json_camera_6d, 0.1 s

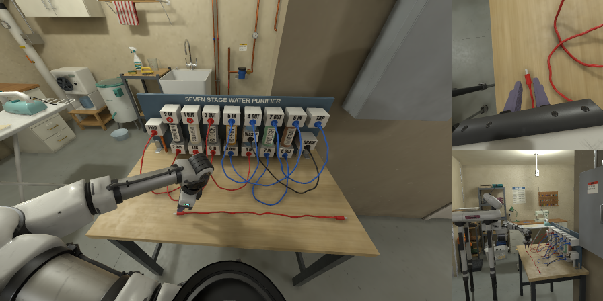R -171 207 572, -42 71 57, -7 -65 76, 23. Base. Camera 596, 0 -76 -65
{"arm": {"position": [-0.171, 0.207, 0.572], "rotation": [-0.904, -0.282, -0.321, -0.067, -0.649, 0.758], "gripper": 0.023}, "base": [0.000, 0.000, 0.000]}

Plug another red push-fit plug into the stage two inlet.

{"arm": {"position": [-0.175, 0.226, 0.587], "rotation": [-0.905, -0.290, -0.311, -0.052, -0.649, 0.759], "gripper": 0.023}, "base": [0.000, 0.000, 0.000]}
